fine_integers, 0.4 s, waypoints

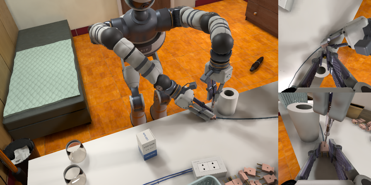R 590 140 26, 51 68 -52, 83 -54 10, 25. L 599 152 127, 0 0 -100, -91 -42 0, 10. Camera 1192 -226 766, -74 11 -66, 24 97 -11
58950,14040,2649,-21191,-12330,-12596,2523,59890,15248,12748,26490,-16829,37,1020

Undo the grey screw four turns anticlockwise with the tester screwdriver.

58898,14098,2455,-21210,-12323,-12518,0,59941,15340,11969,26503,-16809,34,3
